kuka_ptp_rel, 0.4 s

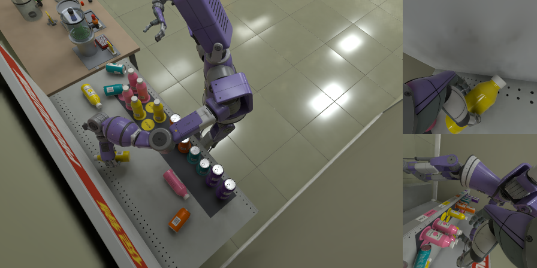R joints 66 113 -86 100 -6 82 -15, 253 -395 221, 75 56 -36, -60 80 0, 77, tips 15 1 124, 21 93 126, 4 93 126, -12 94 121. L joints 84 22 -79 60 50 -108 110, 544 216 77, -19 -7 -98, -19 -98 10, 47, tips 17 -15 124, 21 -77 125, 4 -77 125, -12 -75 121. Torso joints 530. Base. Camera 303 682 1214, -16 -40 -90, -97 23 7

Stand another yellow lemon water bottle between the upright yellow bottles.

R: PTP_REL {A1 0.00, A2 0.07, A3 -0.02, A4 0.05, A5 0.01, A6 0.01, A7 -0.04}
R: GRIP(77.8)
L: PTP_REL {A1 0.92, A2 0.60, A3 0.67, A4 1.20, A5 0.24, A6 -1.52, A7 -0.26}
L: GRIP(32.4)
